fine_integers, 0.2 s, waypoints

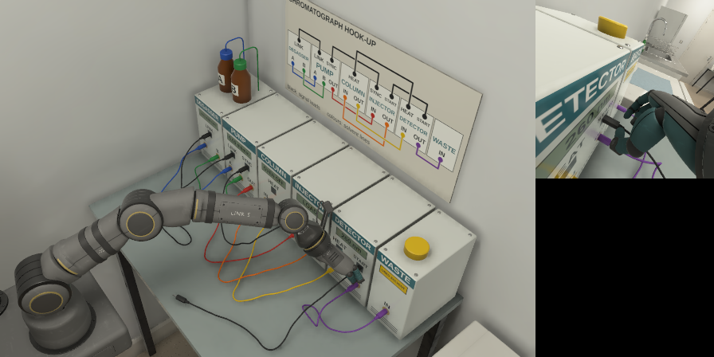R 636 -340 128, 44 -1 -90, -2 -100 0, 11, tips 14 23 90, 14 56 91, 5 37 62. Base. Camera 20 -854 1163, 44 59 -68, 79 -61 -1
63646,-33973,12807,30547,-237,7050,1108,1418,2264,9018,1438,5584,9143,549,3681,6190,0,0,0

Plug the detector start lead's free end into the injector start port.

61523,-33695,13142,30973,72,6580,723,1518,2664,8918,1538,5184,9043,550,3662,6154,3,8,0
